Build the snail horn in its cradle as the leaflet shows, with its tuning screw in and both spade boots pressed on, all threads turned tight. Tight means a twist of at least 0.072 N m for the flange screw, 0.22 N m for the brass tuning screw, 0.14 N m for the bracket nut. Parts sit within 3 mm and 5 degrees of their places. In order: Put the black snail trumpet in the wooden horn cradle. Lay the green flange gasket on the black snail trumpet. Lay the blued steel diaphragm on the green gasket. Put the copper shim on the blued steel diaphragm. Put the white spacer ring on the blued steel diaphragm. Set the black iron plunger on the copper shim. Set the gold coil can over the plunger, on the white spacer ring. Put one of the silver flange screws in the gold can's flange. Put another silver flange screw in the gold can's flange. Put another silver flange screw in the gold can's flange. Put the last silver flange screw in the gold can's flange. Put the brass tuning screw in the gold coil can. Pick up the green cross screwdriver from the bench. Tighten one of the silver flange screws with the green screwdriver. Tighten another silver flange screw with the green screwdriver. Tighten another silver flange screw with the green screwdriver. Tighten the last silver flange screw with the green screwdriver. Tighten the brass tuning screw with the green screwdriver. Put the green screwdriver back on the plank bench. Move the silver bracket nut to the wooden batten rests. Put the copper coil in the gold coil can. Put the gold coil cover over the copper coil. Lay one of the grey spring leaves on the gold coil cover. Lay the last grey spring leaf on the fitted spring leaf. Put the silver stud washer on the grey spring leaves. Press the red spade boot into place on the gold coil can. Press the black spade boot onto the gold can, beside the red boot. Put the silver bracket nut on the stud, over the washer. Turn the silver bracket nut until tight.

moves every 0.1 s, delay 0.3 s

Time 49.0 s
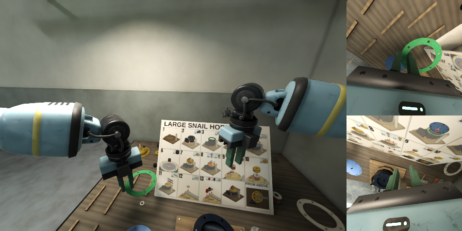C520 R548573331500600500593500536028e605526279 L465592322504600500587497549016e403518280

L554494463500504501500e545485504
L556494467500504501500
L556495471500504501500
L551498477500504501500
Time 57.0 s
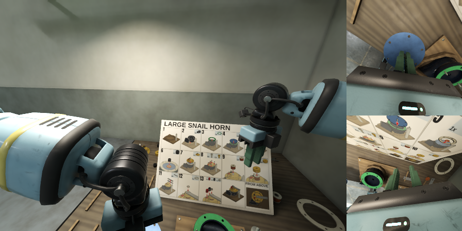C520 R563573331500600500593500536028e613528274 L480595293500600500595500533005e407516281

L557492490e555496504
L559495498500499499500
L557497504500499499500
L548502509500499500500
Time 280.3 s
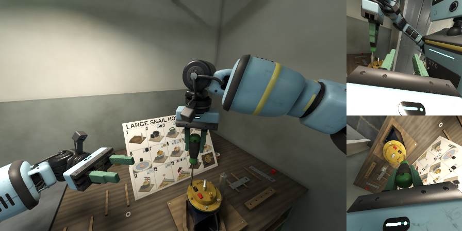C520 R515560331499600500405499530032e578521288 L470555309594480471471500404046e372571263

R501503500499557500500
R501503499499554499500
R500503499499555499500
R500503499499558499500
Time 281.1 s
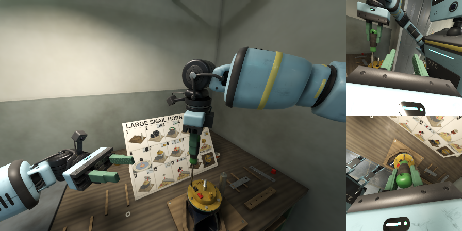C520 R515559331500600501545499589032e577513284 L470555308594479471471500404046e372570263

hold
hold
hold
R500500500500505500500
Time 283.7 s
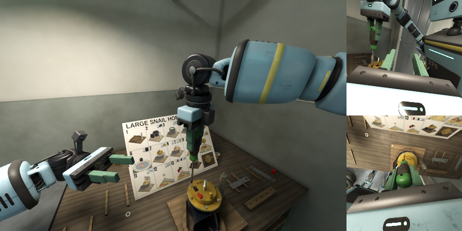C520 R515557331500600501569499572032e576511283 L470555308594479471471500404046e372570263

R513489507500462500500
R517491508500456500500
R519493507500454500500e509505501
R520495504500454499500e511504500
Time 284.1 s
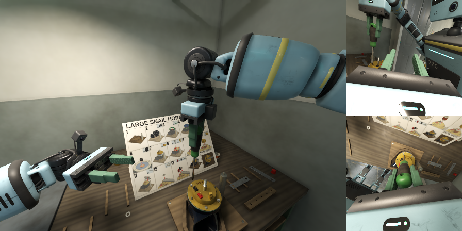C520 R517553331500600501551499586032e576511283 L470555308594479471471500404046e372570263

R521496501500454499500e514505499
R521497497500453500500
R520499493500453499500
R515499487500454499500
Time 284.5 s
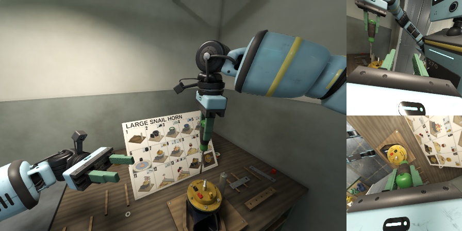C520 R524550334499600500487499599032e580514284 L470555308594479471471500404046e372570263

R511501482500453499500
R507502480500453500500e518506496
R504503480500454500500e515505496
R501504480500454500500e513506497
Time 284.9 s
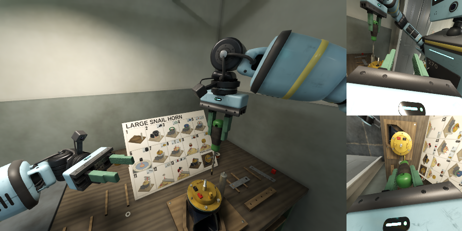C520 R533549331500600500426500567032e588517283 L470555308594480471471500404046e372570263

R500507480500454499500e511501495
R499509484500459499500e509500495
R498511488500466500500e506504499
R498511494499480500500
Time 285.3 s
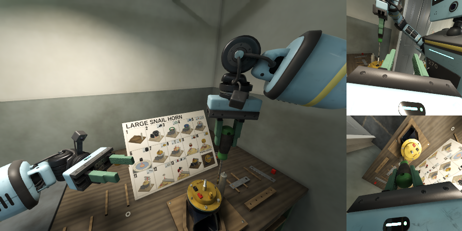C520 R535550323500600500400500503032e596520282 L470555308594480471471500404046e372570263

R500509498
R500505500
R500501500
hold
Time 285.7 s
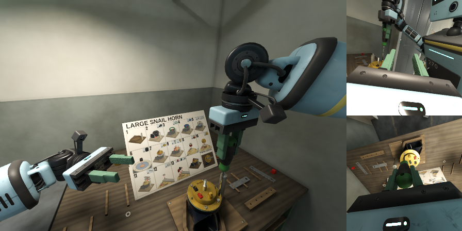C520 R534555317500600500410500456032e599521281 L470555308594480471471500404046e372570263

hold
R500501500
R500503500
R500506499501501500500
R500509499501505500500
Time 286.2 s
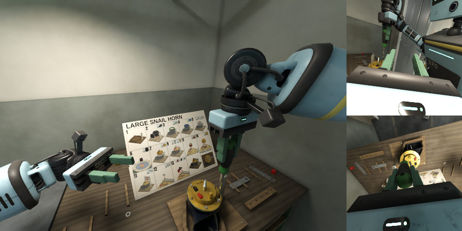C520 R534556317500600500410500456032e599522281 L470555308594480471471500404046e372571263

R500506500500519501500
R500503501499534501500
R500503501499547500500e500492496
R500503500500555500500
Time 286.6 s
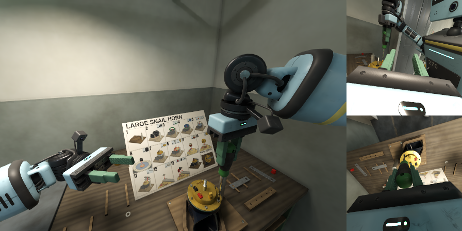C520 R534559317500600501407500462032e600523281 L470555308594480471471500404046e372571263

R500503500500560500500e500489494
R500502500500561500500
R500502500499560500500e498488494
R500502500499560500500
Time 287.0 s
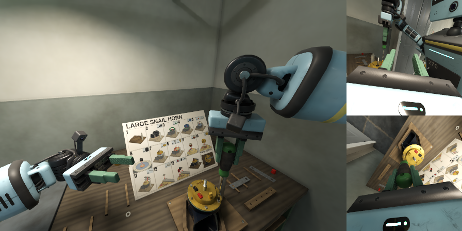C520 R534559317500600500405500533032e600520280 L470555308594479471471500404046e372571263

R500502500499560500500e497486493
R500502499499560500500
R500502499499560500500
R500502499499560500500e495487493
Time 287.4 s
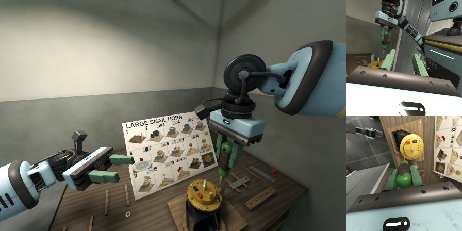C520 R534559317500600500467499594032e599515277 L470555308594479471471500404046e372570263

R500502499499560500500
R500502499499560500500
R500502499498560500500e492485493
R500502500498560500500
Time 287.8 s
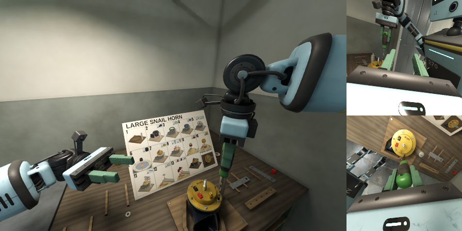C520 R534559317499600501553500585032e598509273 L470555308594479471471500404046e372570263

R500503499498559500500
R499503499499559500500e490485491
R499503499499559500500
R499503499498558500500e492490494
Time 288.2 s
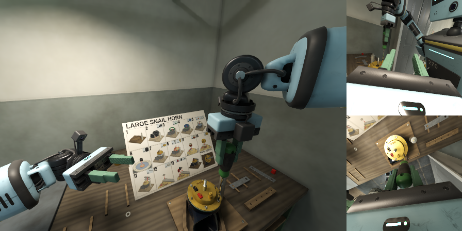C520 R534559317500600501599500511032e596503270 L470555308594479471471500404046e372570263

R500503500498557501500e497497498
R500503500499555501500e500500501
R500503499499538501500
hold
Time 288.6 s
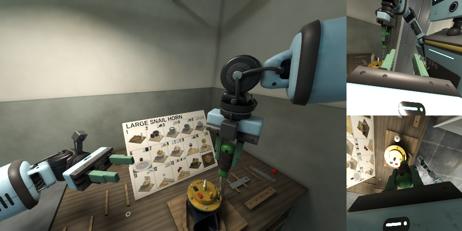C520 R534559317500600501572500431032e592497266 L470555308594479471471500404046e372570263

R499503500499503500500
hold
hold
R500500499499496501500e504506503
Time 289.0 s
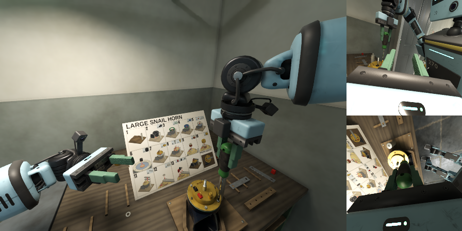C520 R534559317500600501536501407032e592497266 L470555309594480471471500404046e372571263

R500497499499492501500
R500494499e505507505
R499493499499494500500e505509507
R500496500500476500500e507514510
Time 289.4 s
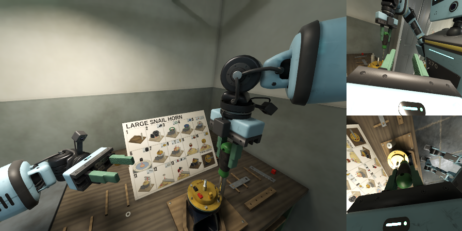C520 R534559317500600500539500408032e592497266 L470555308594479471471500404046e372570263

R500499501500455500500e508516510
R500499501501445500500
R500499500501443500500
R500500499500443500500
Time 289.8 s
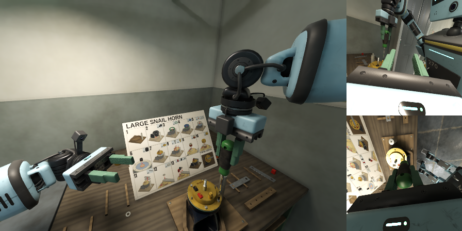C520 R534557317500600499563500422032e595501269 L470555308594480471471500404046e372570263

R500500500500443500500e504512507
R500500500500443500500
R500500500501442500500
R500500500501443500500e503511506
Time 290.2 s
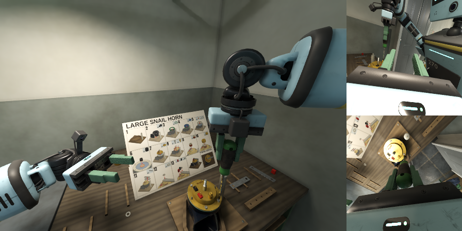C520 R534557317500600499600500506032e598509274 L470555308594480471471500404046e372570263

R500500500500443500500
R500500500500443499500
R500500500500443499500e501511506
R500499500500443500500
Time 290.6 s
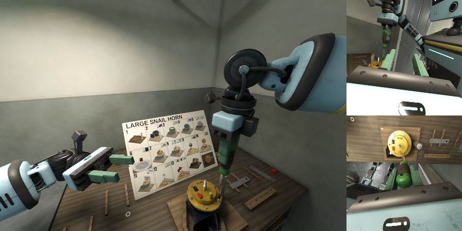C520 R534556317500600500569500572032e599513276 L470555308594480471471500404046e372570263

R500500500500443500500e502510504
R501501500500443500500
R500500500500443500500
R500499500500443500500e500508504
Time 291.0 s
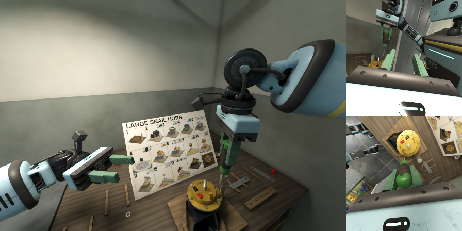C520 R534557317500600500490500600032e599518279 L470555308594480471471500404046e372570263

R500500500500443500500
R500500500500443499500
R500500500500442499500
R499500500500443500500e499506503
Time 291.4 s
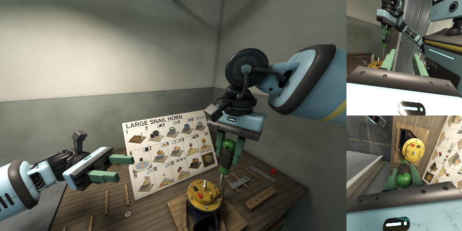C520 R534556317500600500419500558032e599523281 L470555308594480471471500404046e372570263

R500500500500447500500
R500500500500467500500
R500500500500487500500
hold
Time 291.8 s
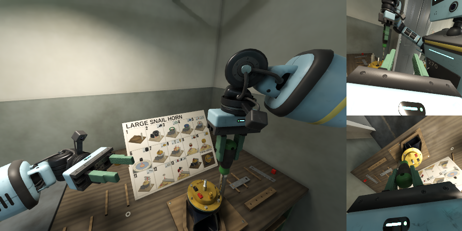C520 R534557317500600500405500469032e599527283 L470555308594480471471500404046e372570263

hold
R500501500
R500503500e502495497
R500506500
R500507499500503500500
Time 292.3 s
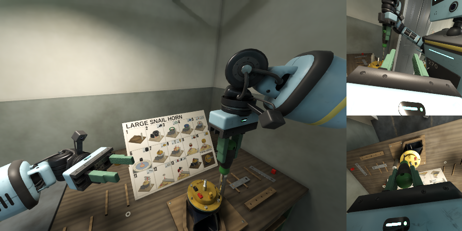C520 R534557317500600500409500458032e599528284 L470555308594480471471500404046e372570263

R500506500500517500500
R500503500500533500500
R500503500500547500500
R501503500500556500500e502491495
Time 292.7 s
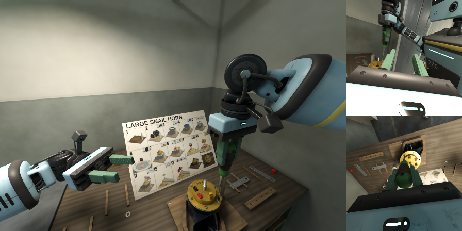C520 R534559317500600500409500460032e599527283 L470555308594480471471500404046e372570263

R501503500499560500500
R501503500499561500500
R500503500499560500500e500489495
R500503499499560499500
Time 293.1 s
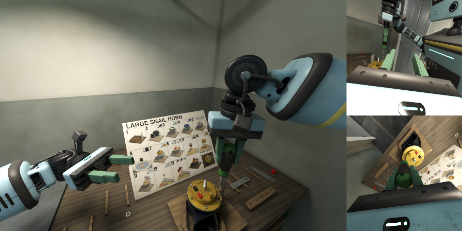C520 R534559317500600500402500522032e600525282 L470555308594479471471500404046e372571263

R500503499499561499500
R500503499499561499500e498489495
R501503499499561500500
R501503499499561500500e498488494
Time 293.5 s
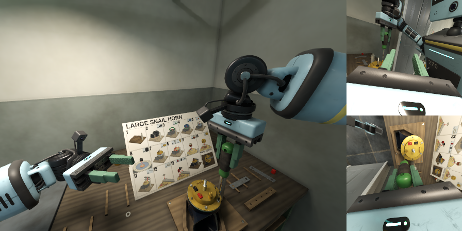C520 R534559317499600501466499594032e600520279 L470555309594479471471500404046e372571263

R500503500498560500500
R500503500498560499500e495487494
R500503499498560500500
R500503499498561500500
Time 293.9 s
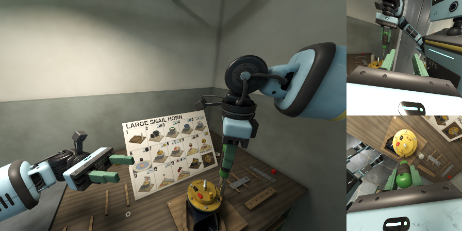C520 R534559317499600501543499590032e600516277 L470555308594479471471500404046e372571263

R500503499498561500500e494486493
R500503499498560500500
R499503499498560500500
R499503499498561500500e493486493
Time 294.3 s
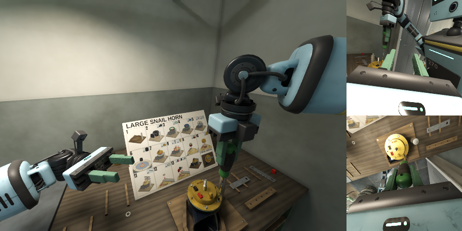C520 R534559317500600501599500511032e598508273 L470555308594480471471500404046e372570263

R499503499498560501500
R499503499499555501500
R499501499499532500500
R499498499499506500500
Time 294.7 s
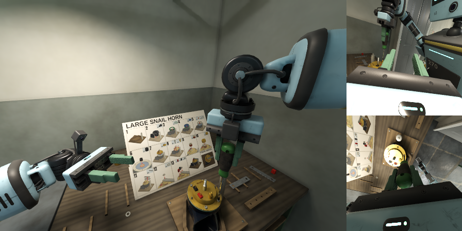C520 R534559317500600501578500438032e596504271 L470555308594480471471500404046e372570263

R500495499e503505503
R500493499499495501500e504507504
R500496500499476501500
R500498500500455500500
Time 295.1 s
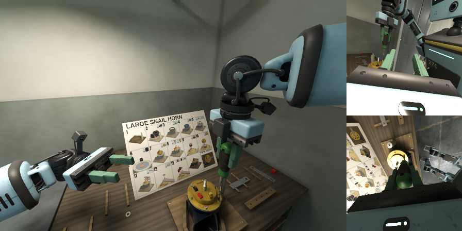C520 R534559317501600501541500409032e594501268 L470555308594479471471500404046e372571263

R500500500501445500500
R500500500501443500500
R500500500500443500500e503511507
R500499500500443500500
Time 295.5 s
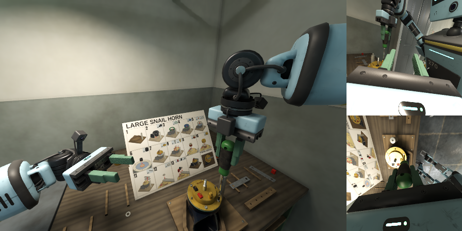C520 R534557317500600499570500429032e596505271 L470555308594480471471500404046e372570263

R500499500501443500500
R501500500500443499500
R500500500500443499500e501510506
R500500500500443500500
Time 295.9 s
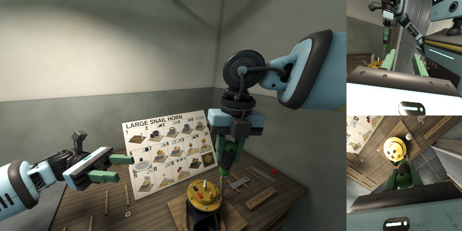C520 R534557317500600500600500506032e598510275 L470555308594480471471500404046e372570263

R500500499500442500500
R500501500500443500500e502511505
R500500500500443500500
R500499500500443500500
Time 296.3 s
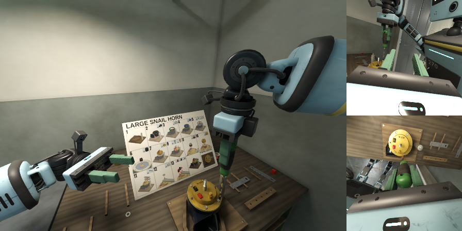C520 R534557317501600500561500579032e599516278 L470555308594480471471500404046e372570263

R500500500500443500500e500510505
R500500501500443500500
R500500500500443500500
R500500500500443500500e501508503
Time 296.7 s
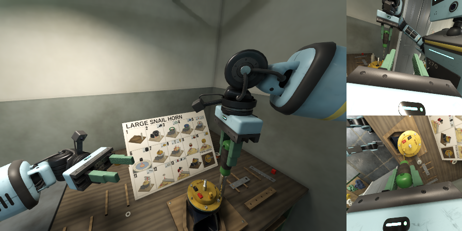C520 R534557317500600500480500598032e599521280 L470555308594479471471500404046e372570263

R500500500500442500500
R500499500501443500500
R500500500501443499500
R500500501500446499500e499507503
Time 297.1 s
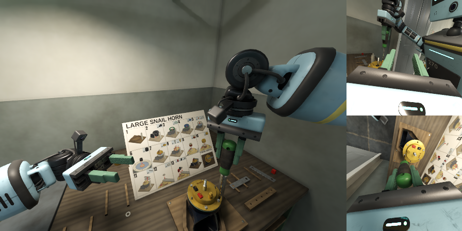C520 R534557317500600500413500549032e599525282 L470555308594480471471500404046e372570263

R500500500500466499500
R500500500500488500500
hold
hold
